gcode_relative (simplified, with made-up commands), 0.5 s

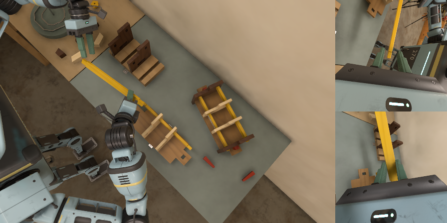R 491 -120 287, 50 65 -57, 65 15 75, 25. L 461 97 331, -40 -61 -68, -69 -29 66, 35. Base. Camera 453 -418 1137, 14 19 -97, 81 -59 0

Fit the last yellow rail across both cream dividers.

T1 G91 G1 X0.1 Y-0.4 Z0.3 A0.0 B0.0 C0.0 S0.6
T2 G91 G1 X-10.9 Y-15.0 Z-17.7
